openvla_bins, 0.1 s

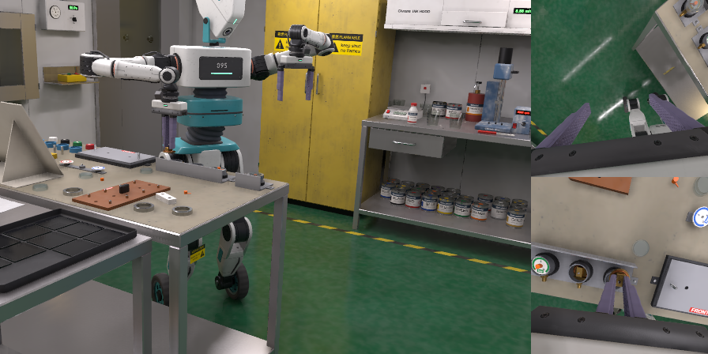R -362 -119 2015, -5 97 25, -90 -15 40, 15. L 119 -327 2207, -5 97 25, -86 9 -51, 128. Base. Camera 512, 5 -97 -25

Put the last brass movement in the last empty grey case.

131 135 133 127 131 129 0 128 128 128 128 128 128 255 128 128 128
